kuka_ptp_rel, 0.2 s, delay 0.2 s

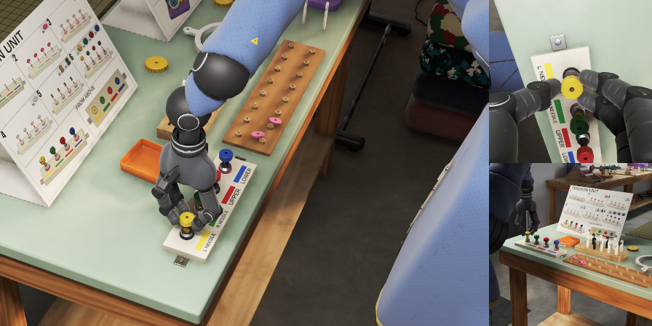R joints 143 -11 -125 112 -29 33 -144, 535 238 934, 0 0 -100, 100 0 0, 19, tips 0 -22 177, 15 19 178, -15 20 177. Torso joints 544. Base. Camera -86 1071 2071, 37 -62 -69, -82 -56 6

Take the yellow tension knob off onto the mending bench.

PTP_REL {A1 -2.19, A2 1.01, A3 2.25, A4 -0.24, A5 -4.33, A6 -0.87, A7 20.27}
GRIP(30.5)
SET_thumb({thumb_x 0.0, thumb_y 0.3, thumb_z 0.9})
SET_middle({middle_x 0.0, middle_y -0.5, middle_z 1.0})
SET_torso({t1 1.2})
